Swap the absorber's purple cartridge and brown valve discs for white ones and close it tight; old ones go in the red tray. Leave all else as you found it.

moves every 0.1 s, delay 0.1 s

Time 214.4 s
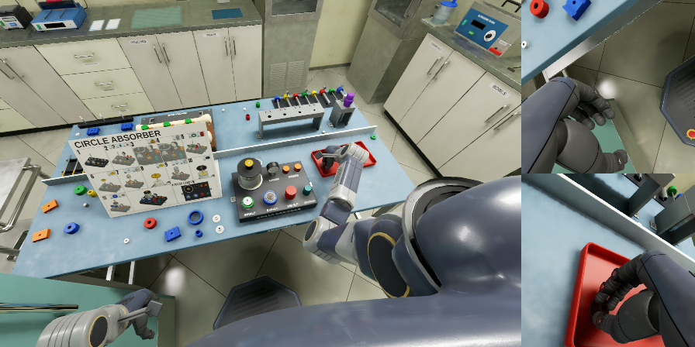C556 R573681377500600500505500600010t516533624i524558625m506557626r490541559l478540554e540630282 L429663240514588455527453416040t515481624i521426625m504426626r488425622l473423609e439602164 E482556

Ri500508500m500511500r500500503l500500503
Rt499498500i500507500r500500503l500500503
Rm501504500
R499500499r500500502l500500502
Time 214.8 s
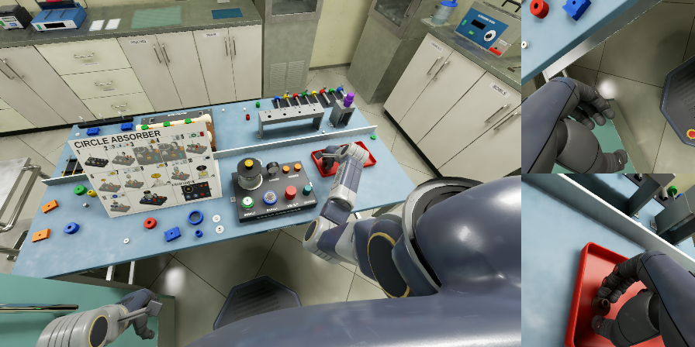C556 R573681377500600500505500600024t515528624i524566625m506568625r490541562l478540557e540630282 L429663240514588455527453416040t515481624i521426625m504426626r488425622l473423609e439602164 E482556

Ri500499500m501500500r500500502
Ri500498500m500499500
Rm500498500r500499501
Rm500498500r500499501l501499501
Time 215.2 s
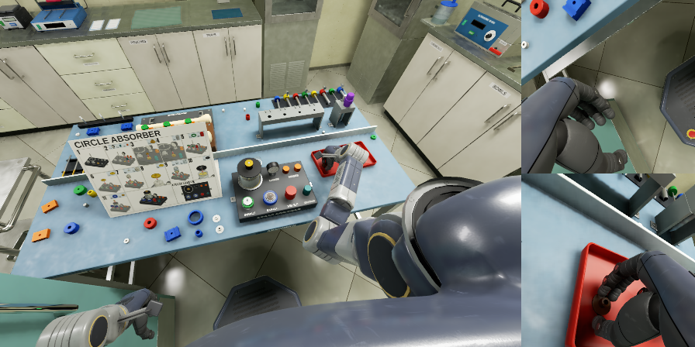C556 R573681377500600500505500600024t515528624i524565625m507568625r490541564l478540558e540630281 L429663240514588455527453416040t515481624i521426625m504426626r488425622l473423609e439602164 E482556

Ri500499500m500497500
Rr500500501
R501496499i500500501r500500501
R501490499i500500501m499499500
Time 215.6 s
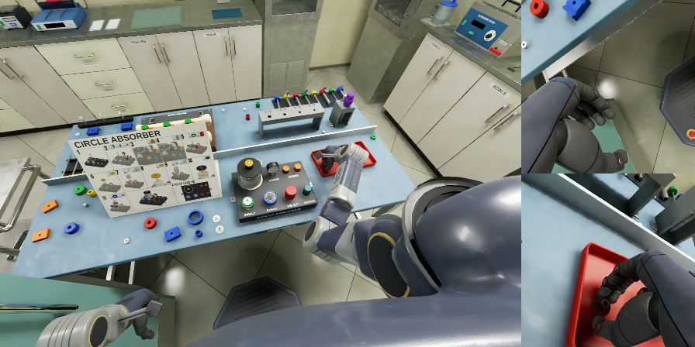C556 R573681377500600500505500600022t515528624i524564625m507565625r490540566l479539559e540630281 L429663240514588455527453416040t515481624i521426625m504426626r488425622l473423609e439602164 E482556

R500487500
R500488500
R500492499
hold
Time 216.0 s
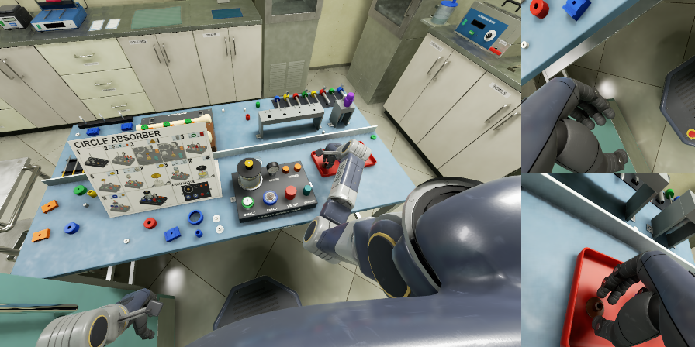C556 R573676377500600500505500600021t515528624i524564626m506564625r490540566l479539559e540630282 L429663240514588455527453416040t515481624i521426625m504426626r488425622l473423609e439602164 E482556

hold
hold
R498491498
R494481495
